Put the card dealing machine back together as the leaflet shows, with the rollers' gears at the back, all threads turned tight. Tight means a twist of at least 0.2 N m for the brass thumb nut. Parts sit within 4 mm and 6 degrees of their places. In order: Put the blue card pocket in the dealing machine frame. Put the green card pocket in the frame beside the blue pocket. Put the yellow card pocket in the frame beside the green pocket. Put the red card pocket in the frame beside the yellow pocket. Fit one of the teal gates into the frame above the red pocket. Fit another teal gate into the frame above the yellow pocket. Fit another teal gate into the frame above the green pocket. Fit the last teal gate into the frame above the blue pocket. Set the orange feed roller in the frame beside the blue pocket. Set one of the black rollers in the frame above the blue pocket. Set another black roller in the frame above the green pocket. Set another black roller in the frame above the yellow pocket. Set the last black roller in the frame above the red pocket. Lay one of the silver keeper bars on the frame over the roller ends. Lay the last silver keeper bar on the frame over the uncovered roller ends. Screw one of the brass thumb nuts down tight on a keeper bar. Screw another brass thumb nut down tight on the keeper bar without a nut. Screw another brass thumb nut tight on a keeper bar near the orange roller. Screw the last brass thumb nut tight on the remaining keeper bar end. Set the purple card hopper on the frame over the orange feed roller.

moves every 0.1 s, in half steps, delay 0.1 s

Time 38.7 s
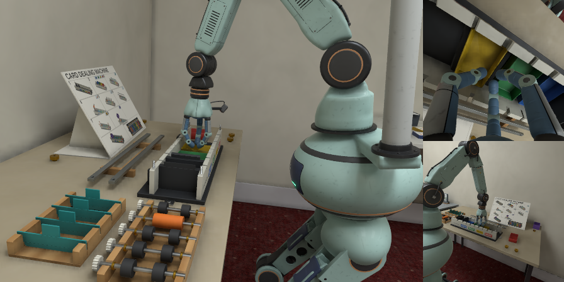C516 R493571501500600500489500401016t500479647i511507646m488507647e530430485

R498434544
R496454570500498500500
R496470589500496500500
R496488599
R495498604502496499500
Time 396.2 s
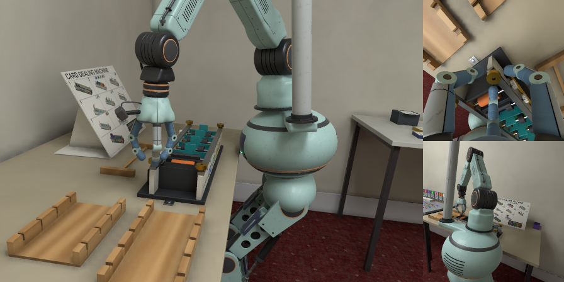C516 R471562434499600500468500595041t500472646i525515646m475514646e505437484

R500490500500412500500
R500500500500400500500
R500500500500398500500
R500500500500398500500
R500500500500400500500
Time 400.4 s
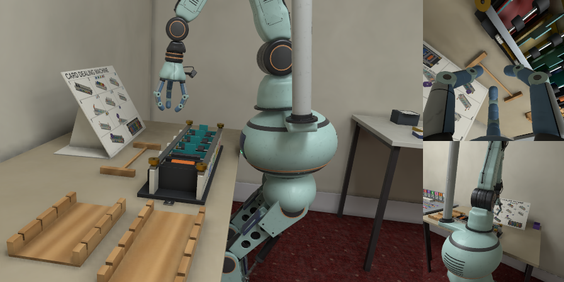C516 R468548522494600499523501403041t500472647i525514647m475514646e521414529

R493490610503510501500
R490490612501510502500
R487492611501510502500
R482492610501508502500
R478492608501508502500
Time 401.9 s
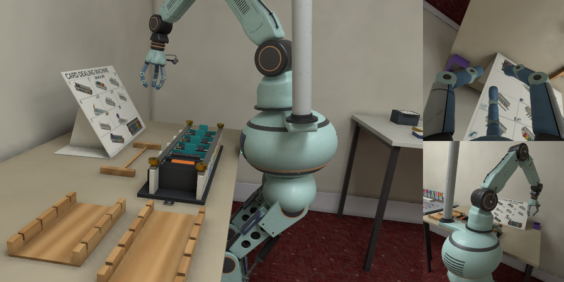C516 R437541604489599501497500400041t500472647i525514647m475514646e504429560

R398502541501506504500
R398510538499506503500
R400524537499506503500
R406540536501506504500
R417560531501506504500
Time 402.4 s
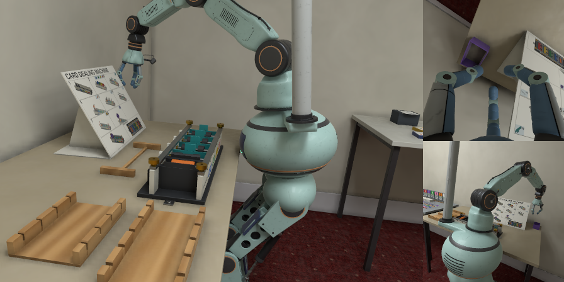C516 R412543614488599501492500400041t500472647i525514647m475514646e488450569

R432580524
R455592515501502502500
R473594510
R486574504
R496552501
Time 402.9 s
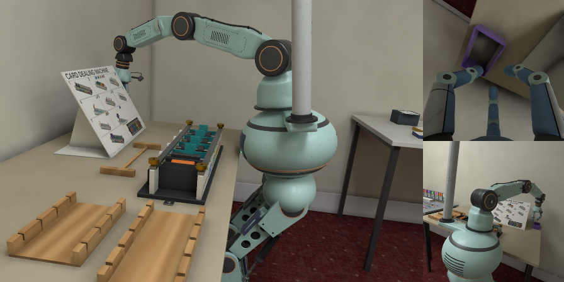C516 R396566620487599501489500401041t500472647i525514647m475514646e477480576

R500524500
R500510500
hold
hold
R504506499t500505500i495497499m504498500
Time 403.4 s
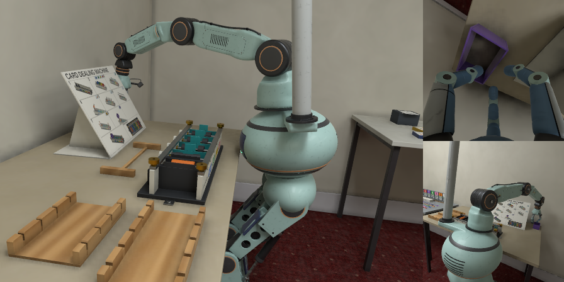C516 R396571620486599502489500401041t500472647i525514647m475514646e476484576

R506512498
R506518498t500505500i495497500m504498500
R504524499t500505500i496498500m504498500
R501526502t500504500i496498500m504498500
R500522500t500502499i497498499m502499499
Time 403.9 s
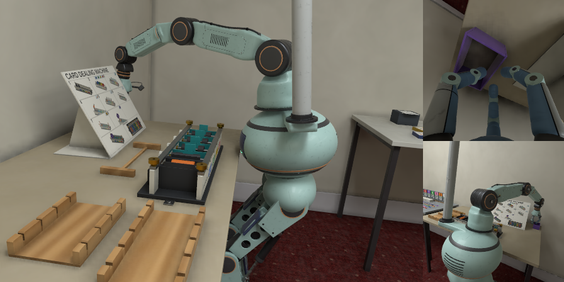C516 R397576620486599502489500401028t500479647i519511647m480511646e476484576

R500512500t500507497i491494496m509495496
Rt500502499i498498499m502499499
Rt500505498i494496497m506496497
Rt500507497i491495495m509495496
Rt500501502i500500502m500500502
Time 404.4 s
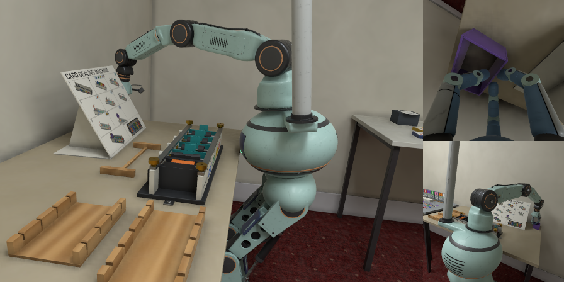C516 R397578620486599502489500401013t500485644i512506644m487507644e476486576

Ri502502504
Rt500493503i508504504m497502504
Rm501499502
Rm503498500
Rm504498500
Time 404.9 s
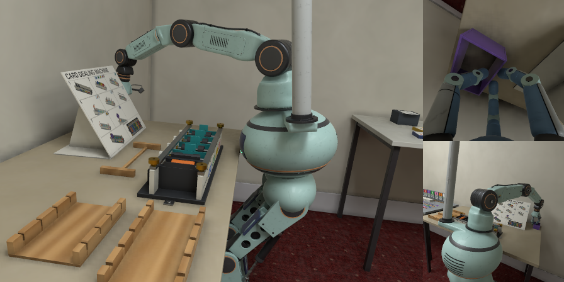C516 R397578620486599502489500401018t500481647i515508646m488507647e476486576

Rm504498500
Rm504498500
Rm504497500
Rm505497500
Rt500504498i495498498m505497497
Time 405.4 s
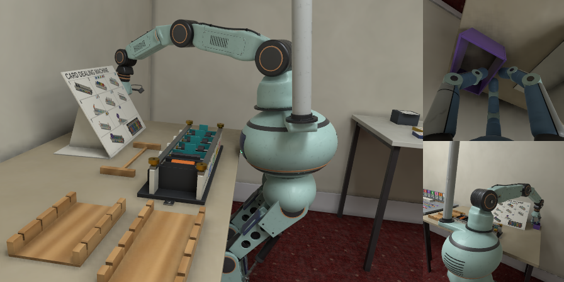C516 R397578620486599502489500401015t500480647i516509647m493504647e476486576

Rt500513494i484492492m514492490
Rt500504500i496498500m501499500
Rt500496502i500500502
Ri500500503
Ri497498501
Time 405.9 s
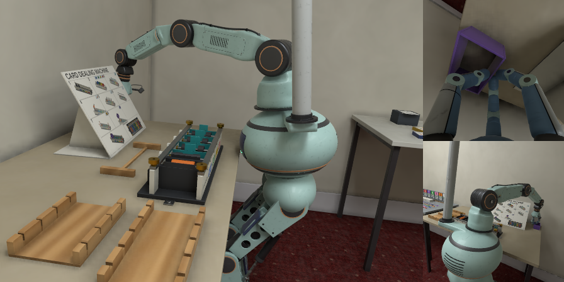C516 R397578620486599502489500401007t500483646i512507646m497502646e476486576

Ri496497500
Ri495497499
Ri494497499
Rt500502499i496498498m503500499
Rt500511496i487493492m513494492
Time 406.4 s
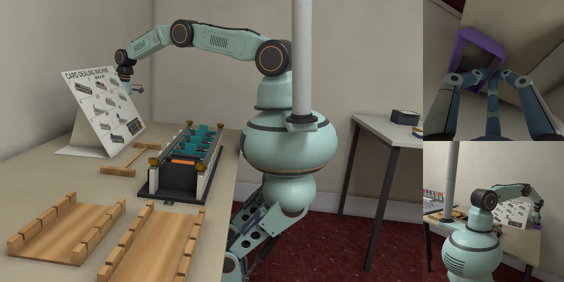C516 R397578620486599502489500401006t500481647i508504648m495501647e476486576

Rt500505500i496498499m501501500
Rt500501500i496498498m504500498
Rt500507496i486493491m514494491
Rt500515491i477487482m523488482
Rt500518489i474486478m527487478
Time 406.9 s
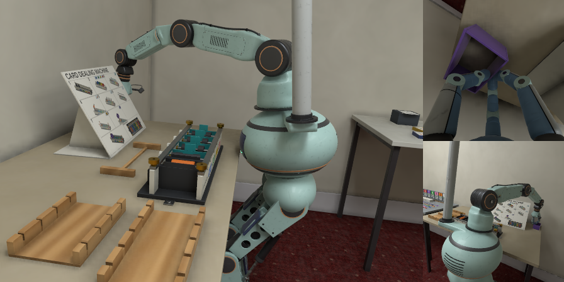C516 R397578620486599502489500401001t500486645i507502646m496500646e476486576

Ri474487480
Ri474487480
hold
hold
R502482499
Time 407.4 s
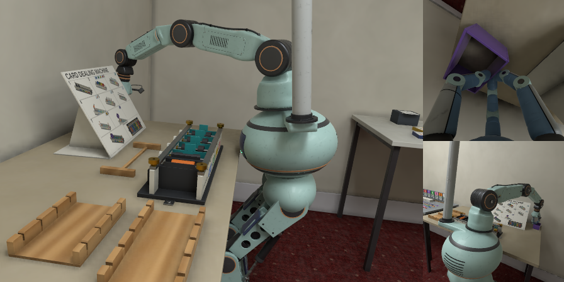C516 R397578620486599502489500401000t500487644i506502646m496499646e476486576

R509462499
R532452498
R559454495
R584458493500498500500
R597466491
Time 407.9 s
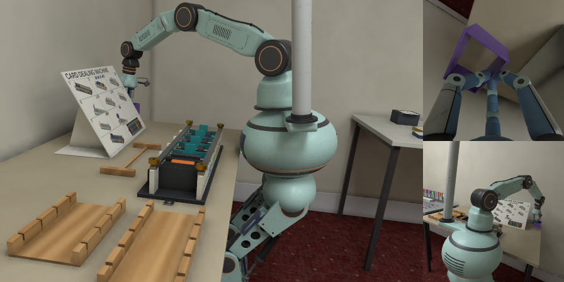C516 R404569619486599502489500401000t500487644i506502646m496499646e480471575

R603472489
R605474488499498498500
R604476484
R604476479499498498500
R599476466
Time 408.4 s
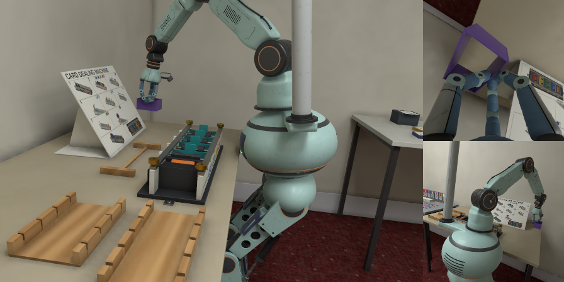C516 R434560616485599501490500400000t500487644i506502646m496499646e493445572

R591476449499498498500
R578480429
R563482418501498497500
R548484406
R535486398499498498500
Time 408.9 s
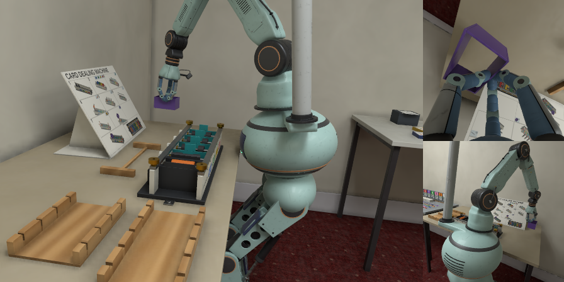C516 R455555599485599502492501400000t500487644i506502646m496499646e507428561

R523490396
R513492396500498500500
R505494391
R501494392497498499500
R496494392497498499500
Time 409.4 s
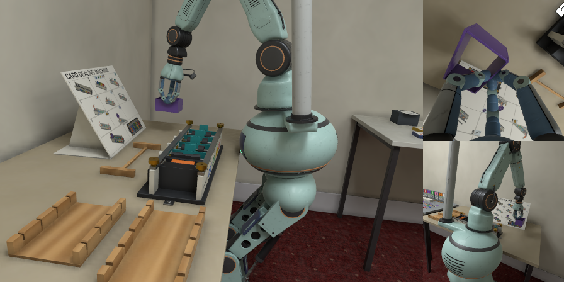C516 R460552573485599502493501400000t500487644i506502646m496499646e513419547

R493494392
R492496390500498500500
R492496390
R492496390497498499500
R492496393
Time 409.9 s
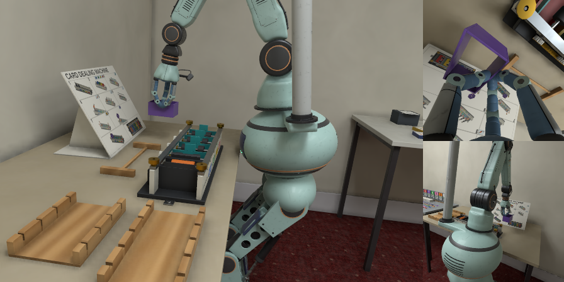C516 R458551541485599502495502400000t500487644i506502646m496499646e516417535

R493496392
R493496392498498501500
R492496390
R492496393
R493496392499498498500
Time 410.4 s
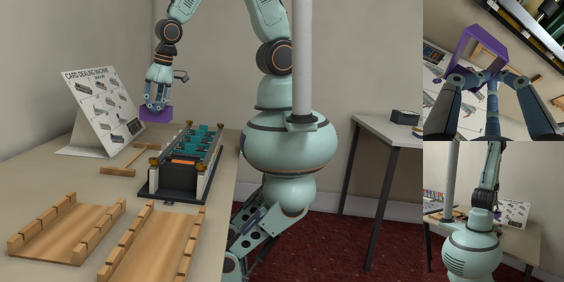C516 R457550515485599502496501400000t500487644i506502646m496499646e516417526

R495496391
R498498391
R502498394
R506496393498498501500
R509496394
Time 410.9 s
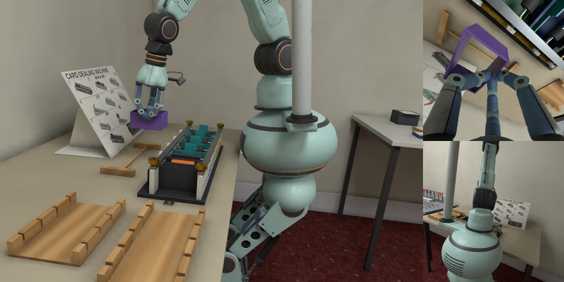C516 R456549483485599502497501400000t500487644i506502646m496499646e512420515

R516498394497498499500
R522498395
R535498398
R551500406500498500500
R569502423
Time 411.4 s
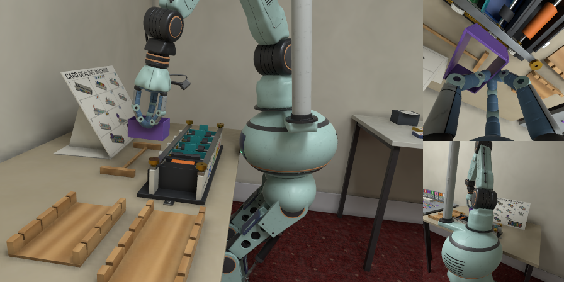C516 R463548455485599501498501400000t500487644i506502646m496499646e512424502

R583504438
R590506450
R585510458497498499500
R559518470
R534522482
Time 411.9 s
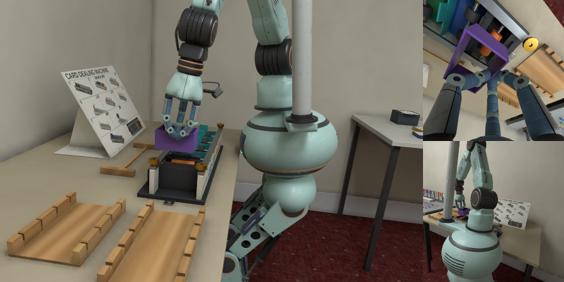C516 R485550440484599501499501400000t500487644i506502646m496499646e519423493

R513514494
hold
hold
hold
R500500500
hold
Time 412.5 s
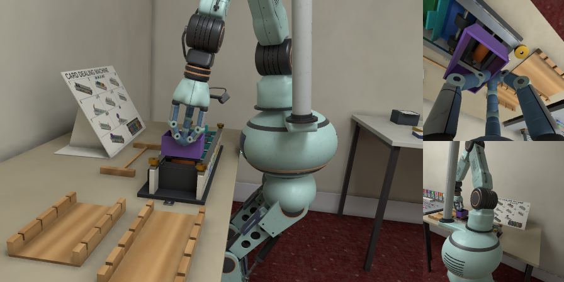C516 R488553438485599500500500400000t500487644i506502646m496499646e519424491

hold
R501506502502500499500
R501514502
R500516500500502500500
R500516500
R500516500
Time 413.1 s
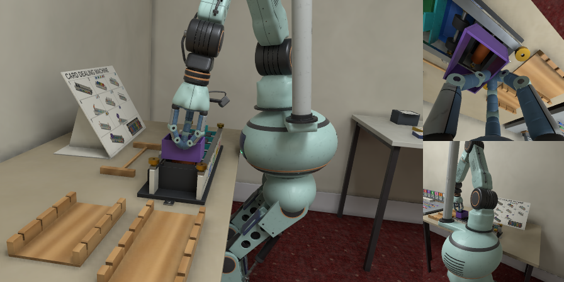C516 R488555438485599501499501400000t500487644i506502646m496499646e519426489

R500516500
R500514500
R500514500
hold
R500502500
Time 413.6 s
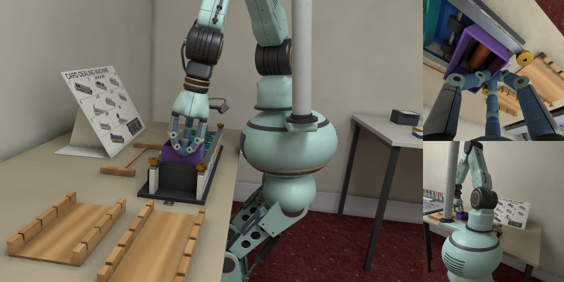C516 R488559438485599501499501400000t500487644i506502646m496499646e517428487

Rt500516491
hold
R500502500t500512494i480490486m521490485
Rt500504498i493496496m507496496
Rt500499500i501500500m499500500
Rt500497500i503501500m497502500
Rt500496500i504502500m496502500
Rt500492501i508505500m487509500
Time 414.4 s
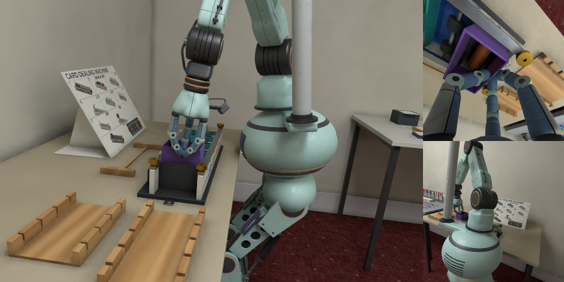C516 R488559438485599501499501400004t500484645i508503647m495501646e517428487

Ri507506500m487510500
Rt500498501m492507500
Rt500503501
Rm500500501
hold
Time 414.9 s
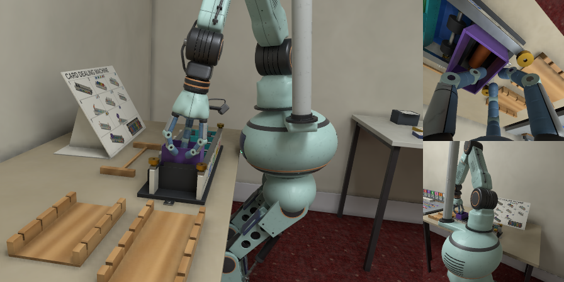C516 R488559439485599501499501400023t500479646i516509646m483510646e517428487

hold
hold
R500480500t500494500i506503500m495503500
R498460501t500483500i515509500m486508500
R486444504
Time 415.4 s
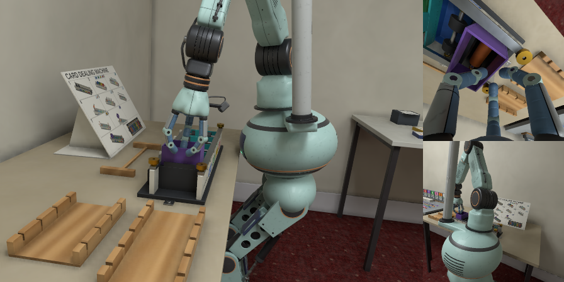C516 R488557438485599501499501400028t500478647i519511646m481511647e518427488

R468434507
R446430512
R427434517
R418438518
R421444518
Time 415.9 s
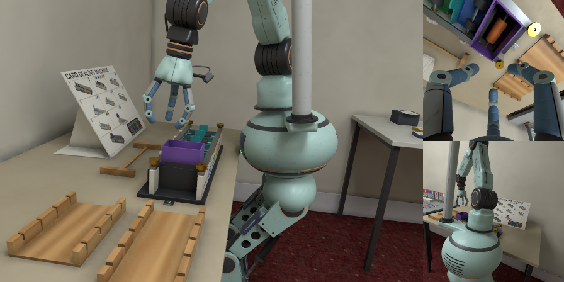C516 R475539441485599501499500400055t500464647i531518646m469517647e519421497

R439456514
R461470509
R481486503
hold
hold
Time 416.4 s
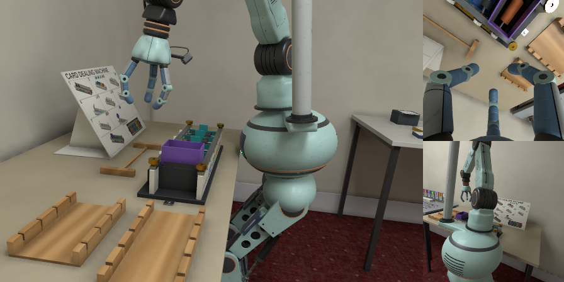C516 R463531444485599501499500400056t500464647i531518646m469518647e517421501

hold
hold
hold
hold
hold
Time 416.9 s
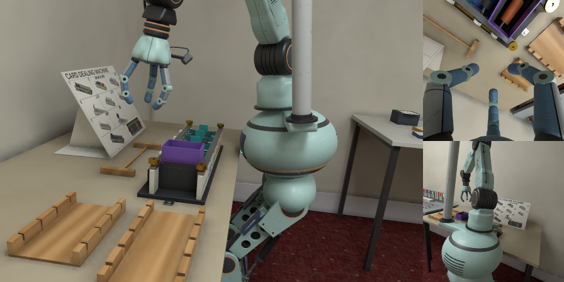C516 R463531444485599501499501400056t500464647i531518646m469518647e517421501

hold
hold
hold
hold
hold
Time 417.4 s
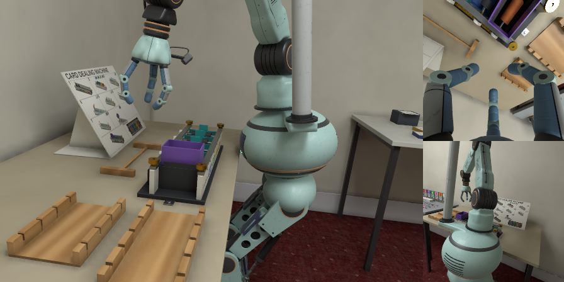C516 R463531444485599501499501400056t500464647i531518646m469518647e517421501

done
